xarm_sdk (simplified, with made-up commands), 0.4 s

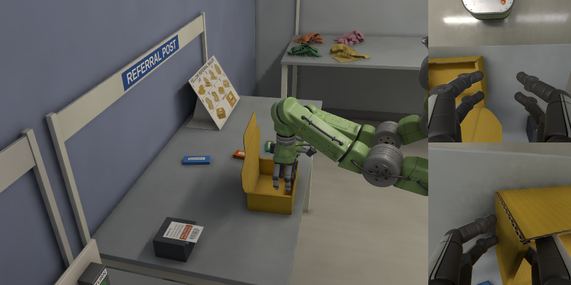R 568 -220 828, 30 25 -92, -7 97 24, 8, tips 19 -11 145, 18 14 144, -18 14 144, -18 -9 144. L 528 85 992, 0 0 -100, 5 100 0, 49, tips 18 33 147, 18 -32 147, -18 -33 147, -18 33 147. Base. Camera 394 1183 1763, 28 -83 -49, -96 -29 -6
right.set_servo_cartesian([568.2, -219.7, 828.0, 165.5, 17.8, 179.8])
right.set_gripper_position(57)
right.move_thumb(18.5, -10.7, 144.8)
right.move_index(18.4, 13.7, 143.6)
right.move_middle(-18.4, 14.5, 144.0)
right.move_ring(-18.4, -9.4, 144.3)
left.set_servo_cartesian([528.1, 85.5, 991.9, -179.9, -0.1, 176.9])
left.set_gripper_position(333)
left.move_thumb(18.5, 33.0, 146.6)
left.move_index(18.4, -32.5, 146.6)
left.move_middle(-18.4, -32.8, 146.6)
left.move_ring(-18.4, 33.2, 146.8)
base.move(0.0, 0.0, 0.0)

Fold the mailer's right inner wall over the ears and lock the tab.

right.set_servo_cartesian([568.0, -219.3, 829.4, 165.4, 17.7, 179.7])
right.set_gripper_position(154)
right.move_thumb(18.5, -20.6, 145.9)
right.move_index(18.4, 21.9, 144.7)
right.move_middle(-18.4, 22.5, 145.2)
right.move_ring(-18.4, -19.3, 145.5)
left.set_servo_cartesian([528.1, 85.4, 991.7, -179.9, -0.1, 176.9])
left.set_gripper_position(334)
left.move_thumb(18.5, 33.0, 146.5)
left.move_index(18.4, -32.7, 146.4)
left.move_middle(-18.4, -32.9, 146.6)
left.move_ring(-18.4, 33.4, 146.8)
base.move(0.0, 0.1, 0.0)
